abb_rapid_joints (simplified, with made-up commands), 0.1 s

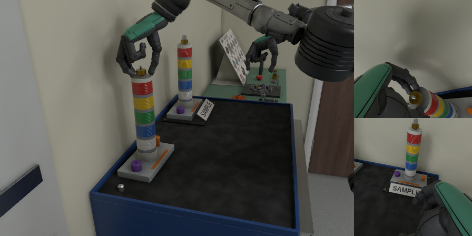R joints 54 96 -49 131 -96 44 -121, 426 -252 171, 7 49 -87, 99 -14 0, 39, tips 15 9 125, 15 84 126, 6 44 74, -10 40 66, -21 39 59. L joints 99 17 -75 51 55 -84 50, 686 148 259, 1 0 -100, -94 -33 -1, 29, tips 15 -25 124, 24 -69 125, 6 -69 125, -10 -40 60, -22 -40 54. Torso joints 351. Base. Camera 399 823 461, 26 -87 -41, -96 -28 -3
T_ROB_R: MoveAbsJ [53.6,96.3,-49.4,130.7,-96.4,44.4,-121.0], v10, fine, tool0;
T_ROB_R: g_MoveTo 39.4;
T_ROB_R: Set_thumb [15.4,9.4,124.5];
T_ROB_R: Set_index [15.2,83.8,125.7];
T_ROB_R: Set_middle [6.5,43.7,74.4];
T_ROB_R: Set_ring [-10.0,40.1,65.7];
T_ROB_R: Set_little [-21.4,39.0,59.2];
T_ROB_L: MoveAbsJ [99.0,16.6,-74.8,50.6,54.9,-83.9,50.1], v10, fine, tool0;
T_ROB_L: g_MoveTo 29.4;
T_ROB_L: Set_thumb [15.3,-25.0,124.0];
T_ROB_L: Set_index [24.1,-69.3,125.2];
T_ROB_L: Set_middle [6.4,-69.4,125.3];
T_ROB_L: Set_ring [-9.7,-40.2,60.4];
T_ROB_L: Set_little [-21.5,-39.9,54.0];
Set_torso [350.7];
Set_base [0.0,0.0,0.0];

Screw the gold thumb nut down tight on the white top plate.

T_ROB_R: MoveAbsJ [53.6,96.4,-49.4,130.8,-96.3,44.4,-121.1], v10, fine, tool0;
T_ROB_R: g_MoveTo 39.5;
T_ROB_R: Set_thumb [15.5,9.5,124.5];
T_ROB_R: Set_index [15.3,84.0,125.7];
T_ROB_R: Set_middle [6.5,43.7,73.7];
T_ROB_R: Set_ring [-10.1,40.3,65.7];
T_ROB_R: Set_little [-21.1,39.0,59.2];
T_ROB_L: MoveAbsJ [101.2,7.2,-77.0,38.1,49.6,-91.0,64.5], v500, fine, tool0;
T_ROB_L: g_MoveTo 30.4;
T_ROB_L: Set_thumb [15.4,-24.3,124.0];
T_ROB_L: Set_index [24.1,-69.6,125.2];
T_ROB_L: Set_middle [6.3,-69.1,125.3];
T_ROB_L: Set_ring [-9.8,-40.4,61.6];
T_ROB_L: Set_little [-21.1,-39.5,58.4];
